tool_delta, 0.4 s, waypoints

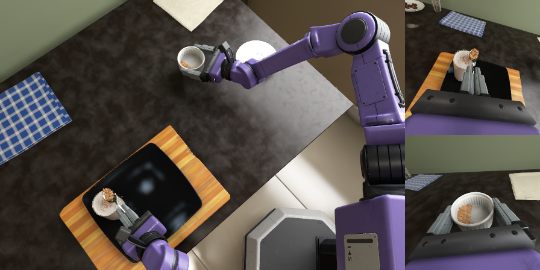R -38 931 574, -87 28 41, 43 0 90, 87. L -198 825 72, -60 54 59, 70 0 72, 6. Camera 998, 0 95 32, 100 0 0

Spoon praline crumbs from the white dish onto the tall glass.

R472524514499499501490 L500500500500500500494
